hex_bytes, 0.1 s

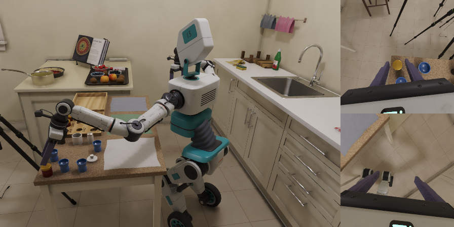R 80 604 1772, 0 100 0, 63 0 77, 128. L -525 651 843, -42 89 -17, -39 0 92, 56. Base. Camera 744, 2 44 90, 100 -4 0

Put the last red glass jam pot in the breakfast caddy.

8008008008008008000007F47FF8178008008008FE800800800
